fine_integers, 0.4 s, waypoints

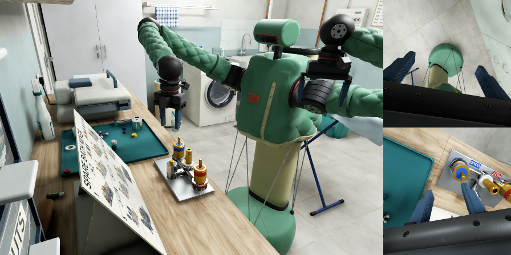R 710 -39 1024, 0 0 -100, -35 94 0, 51. L 416 362 1157, -1 0 -100, 50 -86 0, 110. Base. Camera 1226 622 1384, -63 -66 -41, -73 68 2
71035,-3853,102372,5510,-30917,-1,5122,41559,36154,115692,30331,8181,-101,11000,0,0,0

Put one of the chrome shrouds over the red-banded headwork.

74842,-12004,105722,9908,-29792,-39,6421,41616,36173,115662,30392,7998,-71,11000,28,73,-1
